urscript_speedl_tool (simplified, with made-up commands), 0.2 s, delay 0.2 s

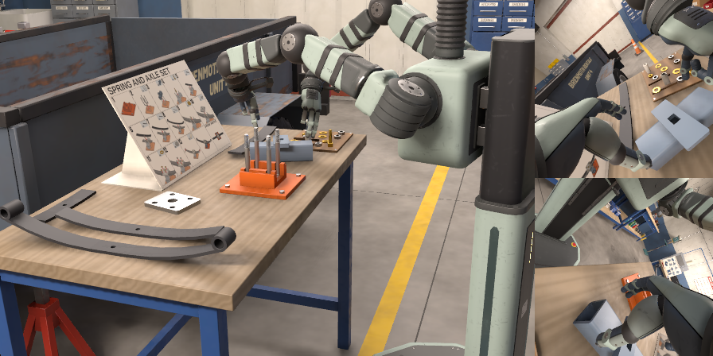R 105 502 1787, -21 98 -5, 2 -5 -100, 71, tips 13 -3 104, 20 81 105, 5 81 105, -8 34 56. L -49 470 1790, 21 98 5, 2 4 -100, 72, tips 13 3 104, 20 -82 106, 5 -82 105, -8 -34 56. Base. Camera 1388, -1 34 94, 100 3 0

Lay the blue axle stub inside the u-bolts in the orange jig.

right: speedl(in_tool([0.001, 0.001, 0.002, 0.00, 0.00, 0.00]), a=5)
right: rq_move(29)
right: set_thumb([0.000, 0.000, 0.000])
right: set_index([0.000, 0.000, 0.000])
right: set_middle([0.000, 0.000, 0.000])
right: set_ring([0.000, 0.000, 0.000])
left: speedl(in_tool([-0.011, 0.006, 0.043, 0.00, -0.02, 0.00]), a=5)
left: rq_move(28)
left: set_thumb([0.000, 0.000, 0.000])
left: set_index([0.000, 0.000, 0.000])
left: set_middle([0.000, 0.000, 0.000])
left: set_ring([0.000, 0.000, 0.000])
set_base([0.000, 0.000, 0.00])
